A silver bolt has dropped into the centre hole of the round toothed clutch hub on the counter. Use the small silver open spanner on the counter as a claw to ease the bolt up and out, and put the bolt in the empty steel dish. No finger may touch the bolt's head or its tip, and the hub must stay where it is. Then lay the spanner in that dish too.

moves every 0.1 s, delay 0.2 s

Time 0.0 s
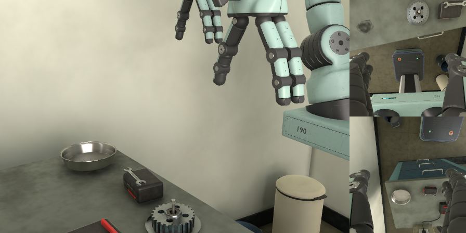C516 R513510501500600500550500413152t500408677i515590678m485590678e594425534 L533527400500600500451500587152t500592677i515409678m485409678e617433389

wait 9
R500500499 L501500499
R499503497500502500500t500504500i500497500m500497500 L503500497
R497506492500505500500t500507500i500493500m500493500 L506500493
R493512485500510500500t500510500i500490500m500490500 L511500487
R490517479500514500500t500510500i500490500m500490500 L517500480
R489520475500516500500t500509499i500490499m500490499 L523500473
R488522473500517500500t500507499i500490499m500490499 L527500468
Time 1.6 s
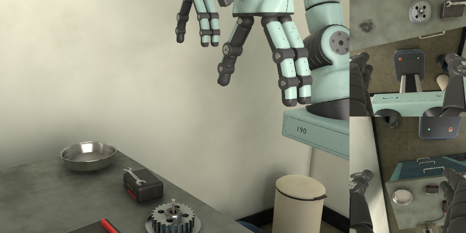C516 R511513498500600500543500410144t500416677i515583679m485583679e591425533 L535527397500600500451500587152t500592677i515409678m485409678e620432387

R487522472500518501500t500506500i500490500m500490500 L529500466
R487522472500518501500t500506500i500490500m500490500 L529500467
R488522472499518500500t500507500i500489500m500489500 L525500472
R487523473499518500500t500508500i500489500m500489500 L520500477
R486523473500519501500t500508500i500489500m500489500 L513500484
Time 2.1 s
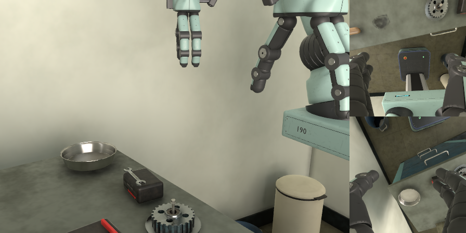C516 R504526482501600501508501400113t500429677i515565678m485565678e573429527 L551527380499600500451499587152t500592677i515409678m485409678e636428379

R487523473500519501500t500508500i500489500m500489500 L508500490
R488522472499518501500t500508500i500488497m500488497 L504500496
R487522473499518501500t500509500i500488492m500488492
R487522473500518500500t500509500i500489488m500489488 L500499500
R487523473500518500500t500509500i500490486m500490486
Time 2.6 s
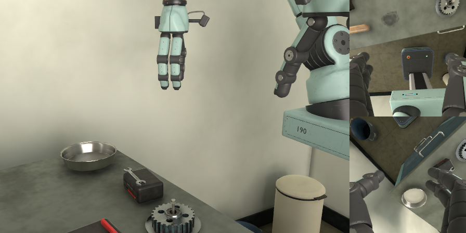C516 R498537469500600501477501403086t500440677i515549677m485549677e561433520 L556527373500600500451500587152t500592677i515409678m485409678e640427377

R487522472499518501500t500509495i500491490m500491490
R488522472499518501500t500510490i500490495m500490495
R488522473500518501500t500511486i500490498m500490498
R487523472500518501500t500510487i500494499m500494499
R487523472499518501500t500510492i500494500m500494500
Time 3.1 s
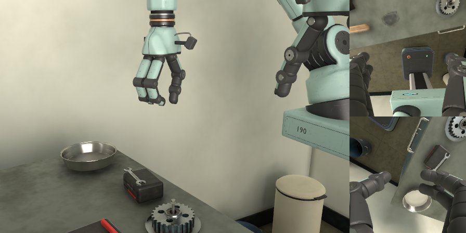C516 R490551453501600500443501418050t500457670i515530661m485530661e546442506 L556527373500600500451500587152t500592677i515409678m485409678e640427377

R487524472499518501500t500508496
R486526471500518500500t500507499
R486528469500517500500t500505500
R486530471499513501500t500505500
R488529474499509501500t500502499i500499499m500499499
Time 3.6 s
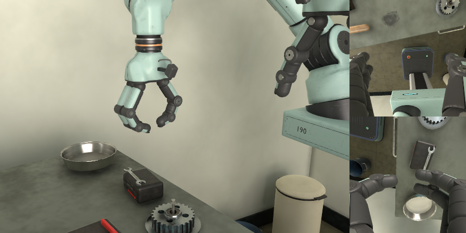C516 R483564437501600501419501441029t500471658i515522660m485522660e536452491 L556527373500600500451500587152t500592677i515409678m485409678e640427377

R490527479t500501500i500500499m500500499
R492525482500501501500t500501501
R494519487t500501500i500501500m500501500
R496511492t500501500
R498504497
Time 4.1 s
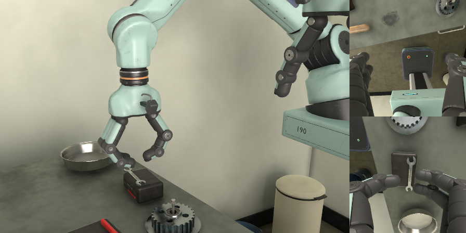C516 R478579425501600501413501451025t500475659i515522660m485522660e529464479 L556527373500600500451500587152t500592677i515409678m485409678e640427377

hold
hold
Rt500502500i500499500m500499500
R500501501t500505500i500496500m500496500
R500503502
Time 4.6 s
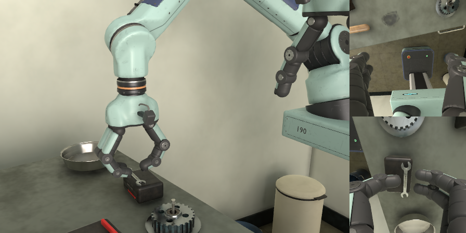C516 R477581424500600500413500451024t500476659i515522660m485522660e529465479 L556527373500600500451500587152t500592677i515409678m485409678e640427377

R500504502t500501500i500499500m500499500
R500504502t500501499i500499500m500499500
R500504502t500499500
R500505502i500500501m500500501
R500505502t500501500i500498500m500498500
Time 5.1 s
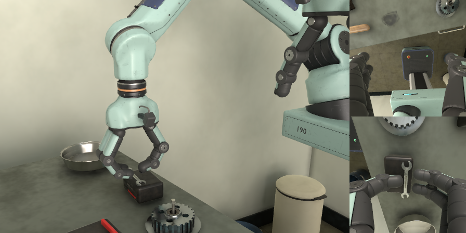C516 R477582424500600500413500451017t500480658i515519660m485519660e528465479 L556527373500600500451500587152t500592677i515409678m485409678e640427377

R500504502t500501500i500499500m500499500
R500504502
R501504502499500500500t500503499i500498499m500498499
R500504503t500499500i500499500m500499500
R500504503t500501500i500498500m500498500
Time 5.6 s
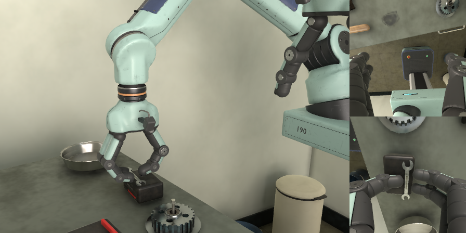C516 R477585425500600500413500451016t500480658i515518660m485518660e528466479 L556527373500600500451500587152t500592677i515409678m485409678e640427377

R500504502t500502499i500498499m500498499
R500500500t500500501i500500501m500500501
Rt500501500i500499500m500499500
Rt500502500i500498500m500498500
hold
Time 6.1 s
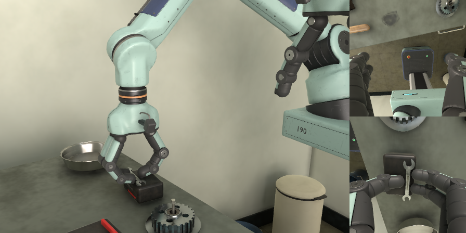C516 R477586426500600499413500451012t500482658i515516659m485517659e527466480 L556527373500600500451500587152t500592677i515409678m485409678e640427377

hold
hold
Rt500501500i500499500m500498500
Ri500498500
Rt500502500
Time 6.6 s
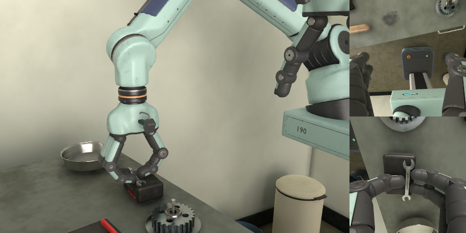C516 R477586426500600499413500451009t500484658i515515659m485515659e527466480 L556527373500600500451500587152t500592677i515409678m485409678e640427377

Rm500498500
Ri500498500
Rt500502500
Rm500499500
R500498500i500499500m500498500
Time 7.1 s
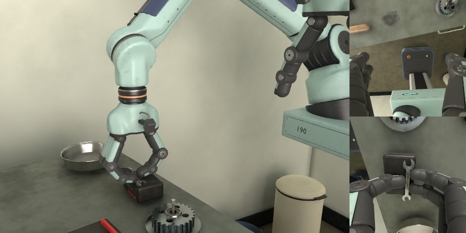C516 R477586426500600499413500451004t500486658i515513659m485512659e527466480 L556527373500600500451500587152t500592677i515409678m485409678e640427377

R501495500t500501500i500498500
R501491500t500502500
R500488500t500500501i500500501m500501501
R500487500t500502501i500498501m500497501
R500488499t500499500i500500501m500500501
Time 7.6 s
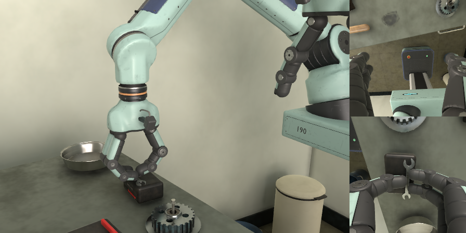C516 R477584426500600499413500451000t500488658i515510659m485510659e528465480 L556527373500600500451500587152t500592677i515409678m485409678e640427377

Rt500502499i500498499m500498499
R500498500t500503499i500497499m500498499
Rt500503499m500498499
R500499500t500501499i500500499m500500499
R500497500t500495500i500506500m500505500
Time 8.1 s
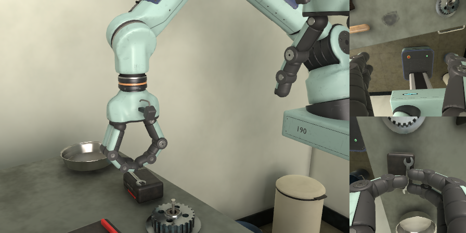C516 R477579426500600499413500451000t500490658i515508659m485508659e529463481 L556527373500600500451500587152t500592677i515409678m485409678e640427377

R500496500t500489501i500511501m500511501
R500496500t500488501i500512501m500511501
Rt500492501m500508501
hold
R500499500
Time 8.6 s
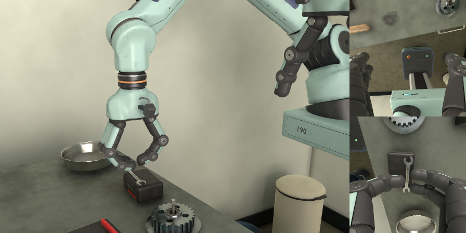C516 R477578426500600499413500451013t500482658i515517660m485517660e530462481 L556527373500600500451500587152t500592677i515409678m485409678e640427377

hold
hold
R501501500t500504500i500497500m500497500
R501503500t500504499i500499499m500499499
R500504500t500502500i500499500m500499500
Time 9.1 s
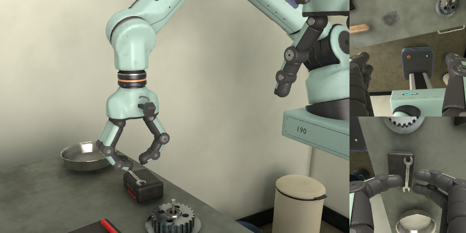C516 R477578426500600499413500451020t500478659i515521660m485520660e530462481 L556527373500600500451500587152t500592677i515409678m485409678e640427377

R500504500
R500505500t500501500i500498500m500498500
R500505500t500502499m500497499
R500505500t500500501i500499500m500499500
R500505500t500499500
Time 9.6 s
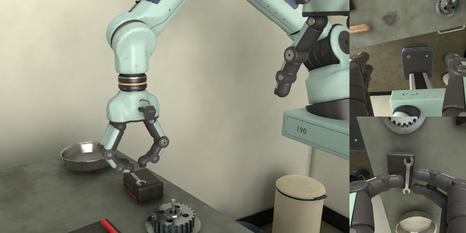C516 R477580426500600499413500451015t500481658i515519660m485519660e529463481 L556527373500600500451500587152t500592677i515409678m485409678e640427377

R500505500t500502499i500498499m500499499
R500504500t500500501i500499500m500500501
R500504500t500500501
R500505501i500500501m500500501
R500505501
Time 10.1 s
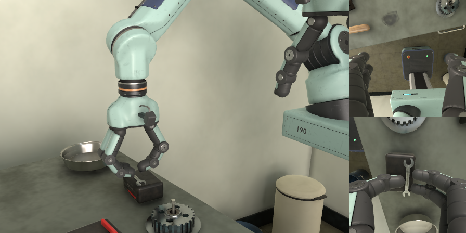C516 R477582426500600499413500451012t500482659i515517659m485517660e529465480 L556527373500600500451500587152t500592677i515409678m485409678e640427377

R500505500
R500505500
R500505500
R500505500
R500504500
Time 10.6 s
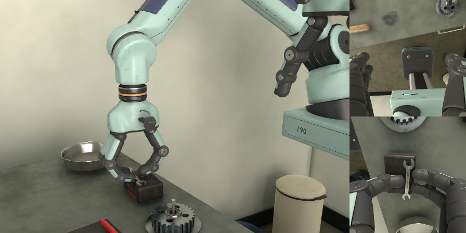C516 R477585426500600499413500451013t500482659i515517660m485517660e528466480 L556527373500600500451500587152t500592677i515409678m485409678e640427377

R500500500
hold
hold
hold
Rt500499500
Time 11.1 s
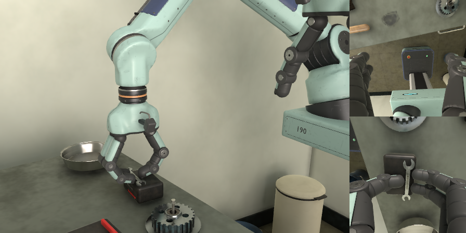C516 R477586426500600499413500451013t500482659i515517660m485517660e528466480 L556527373500600500451500587152t500592677i515409678m485409678e640427377

hold
Rt500503500i500497500m500497500
Rt500505500i500495500m500495500
Ri500495500m500495500
Rt500504500i500495500m500495500
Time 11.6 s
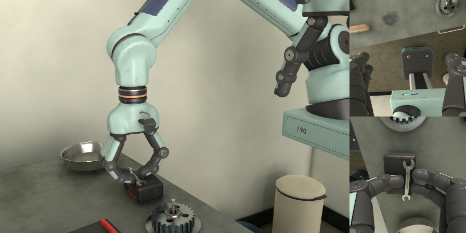C516 R477586426500600499413500451012t500482659i515516660m485516660e528466480 L556527373500600500451500587152t500592677i515409678m485409678e640427377

Rt500504500i500495500m500495500
Ri500495500m500495500
Rt500500499i500499499m500499499
Rt500502498i500498498m500498498
Rt500502497
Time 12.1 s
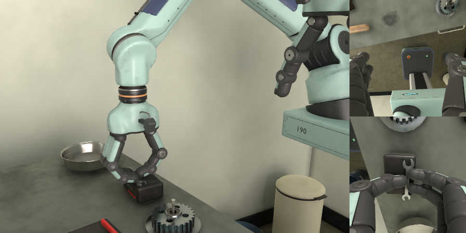C516 R477585426500600499413500451000t500487659i515510661m485510661e528466480 L556527373500600500451500587152t500592677i515409678m485409678e640427377

Rt500503498i500497499m500498499
R500499500
R500496500
R500492500
R501489500
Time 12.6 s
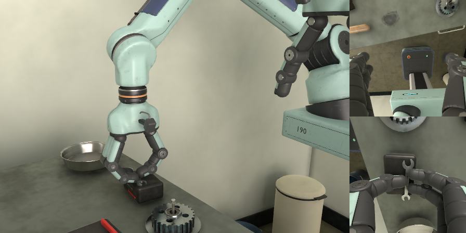C516 R477585426500600499413500451001t500487659i515510660m485510660e528466480 L556527373500600500451500587152t500592677i515409678m485409678e640427377

R501487500
R500487500
R499487500
R500490500
R500494499
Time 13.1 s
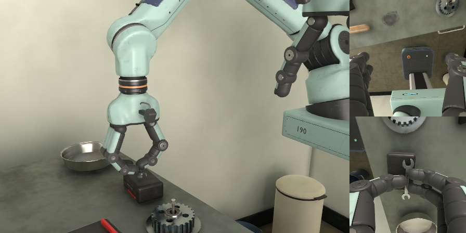C516 R477579426500600499413500451000t500487658i515510661m485509660e530463481 L556527373500600500451500587152t500592677i515409678m485409678e640427377

hold
R500499500
hold
hold
R502504501
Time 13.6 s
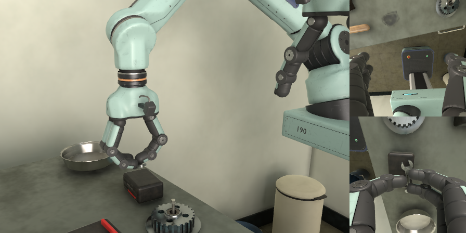C516 R477577426500600499413500451000t500487658i515510661m485508659e530462481 L556527373500600500451500587152t500592677i515409678m485409678e640427377

R503508501
R504511501
R503511500
R502511500t500503499i500496497m500499499
R501510500
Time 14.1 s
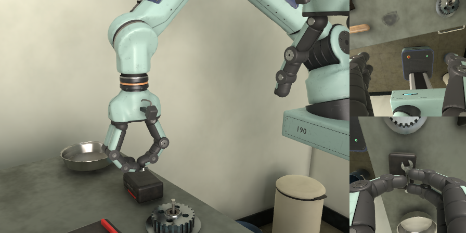C516 R478580426500600499413500451000t500487658i515510661m485508659e530463481 L556527373500600500451500587152t500592677i515409678m485409678e640427377

R501508500
R500506500t500502499i500497498
Rt500501499i500499499
Rt500500499i500501500m500501500
Rt500499499
